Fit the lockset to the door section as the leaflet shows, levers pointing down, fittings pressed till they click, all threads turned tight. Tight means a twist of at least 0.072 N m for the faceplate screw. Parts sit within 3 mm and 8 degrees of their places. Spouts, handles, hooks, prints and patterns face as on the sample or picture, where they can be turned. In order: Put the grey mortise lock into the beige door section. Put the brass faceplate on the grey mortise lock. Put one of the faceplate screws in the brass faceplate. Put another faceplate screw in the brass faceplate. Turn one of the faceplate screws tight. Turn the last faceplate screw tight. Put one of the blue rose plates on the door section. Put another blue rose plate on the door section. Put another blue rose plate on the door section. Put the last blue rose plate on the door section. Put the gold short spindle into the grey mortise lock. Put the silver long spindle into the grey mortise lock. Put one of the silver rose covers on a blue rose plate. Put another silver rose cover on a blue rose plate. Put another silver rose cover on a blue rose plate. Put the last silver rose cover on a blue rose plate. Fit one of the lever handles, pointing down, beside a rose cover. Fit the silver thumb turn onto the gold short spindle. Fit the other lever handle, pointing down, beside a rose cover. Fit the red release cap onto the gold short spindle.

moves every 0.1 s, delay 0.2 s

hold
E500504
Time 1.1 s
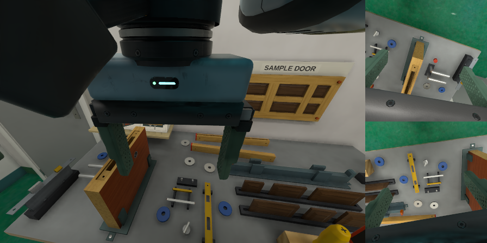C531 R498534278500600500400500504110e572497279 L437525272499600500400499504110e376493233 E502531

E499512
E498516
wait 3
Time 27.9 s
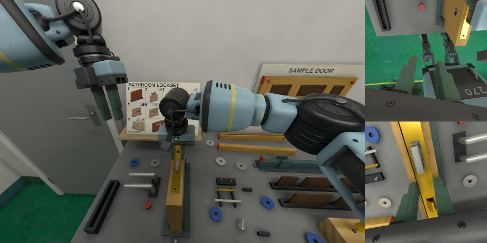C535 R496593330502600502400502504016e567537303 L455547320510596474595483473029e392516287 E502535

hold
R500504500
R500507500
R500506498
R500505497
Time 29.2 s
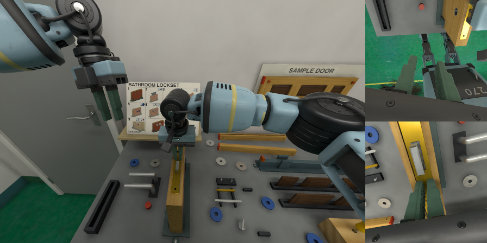C535 R497594330501600502400501505005e568537302 L455547320510596473595483473029e392516287 E502535

R500505503
R498505503
hold
R500505502
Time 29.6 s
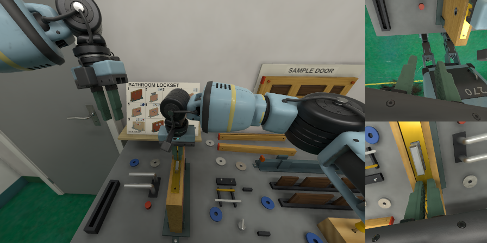C535 R496594330501600501400501504006e567537303 L455547320510596474595483473029e392516287 E502535

R503505501
R502505500
R500505499
R500505497
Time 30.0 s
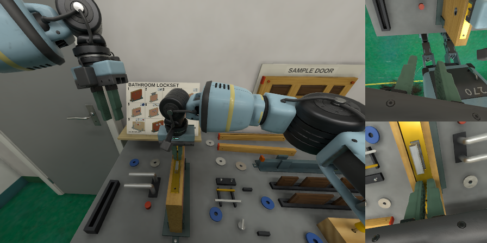C535 R496594330501600501400501504005e567537303 L455547320510596474595483473029e392516287 E502535

R499505496
R498505496
R498505497
R500505498
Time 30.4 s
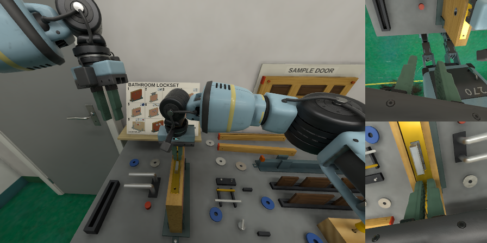C535 R496594330501600502400501505005e567537303 L455547320510596474595483473029e392516287 E502535

R502505498
R503505498
hold
hold
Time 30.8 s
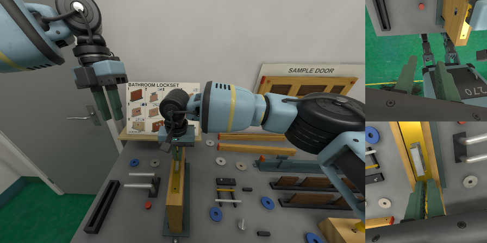C535 R496594329501600502400501504005e568537303 L455547320510596474595483473029e392516287 E502535

R502504500
R502503501
R502503502
R501503503
